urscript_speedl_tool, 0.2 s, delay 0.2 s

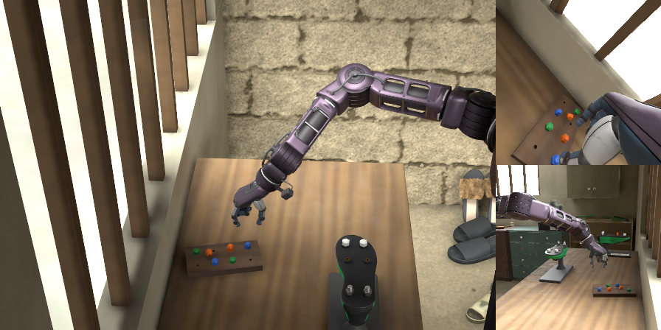R -32 1322 1573, 1 100 0, -100 1 -9, 25, tips 12 13 104, 12 65 105, 6 36 62, -9 34 55, -18 33 50. Base. Camera 1451, -1 59 81, 100 3 0

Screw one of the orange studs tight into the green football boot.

speedl(in_tool([-0.032, 0.052, 0.104, 0.00, 0.00, 0.00]), a=5)
rq_move(175)
set_thumb([0.000, 0.000, 0.000])
set_index([0.000, 0.000, 0.000])
set_middle([0.000, 0.000, 0.000])
set_ring([0.000, 0.000, 0.000])
set_little([0.000, 0.000, 0.000])
set_base([0.000, 0.000, 0.00])
